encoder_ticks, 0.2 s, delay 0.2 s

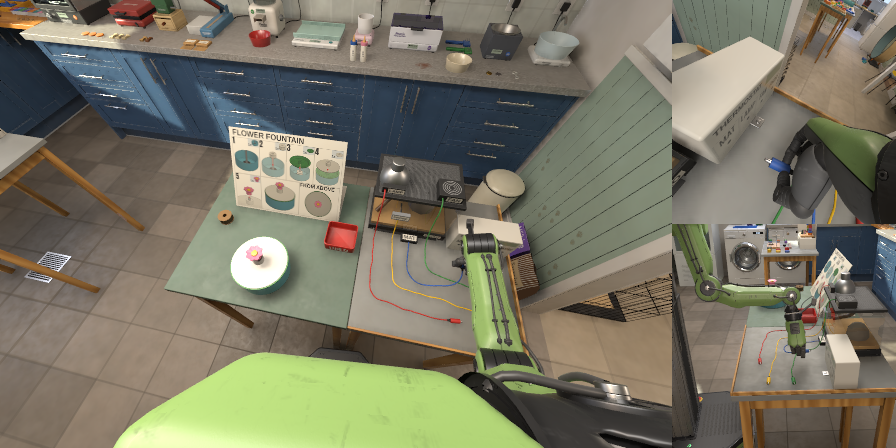R joints 9 21 79 -84 98, 467 -369 44, 17 27 -95, -11 -95 -29, 2, tips 17 34 106, 19 58 108, 6 44 64, -10 42 58. Torso joints 877. Base. Camera 119 6 798, 54 5 -84, 10 -100 0
2151,2285,2947,1098,3163,2,17,34,106,19,58,108,6,44,64,-10,42,58,877,0,0,2048

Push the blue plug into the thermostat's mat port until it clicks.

2225,2272,2831,1119,3155,0,17,36,105,20,53,106,6,44,65,-10,42,59,877,0,0,2048
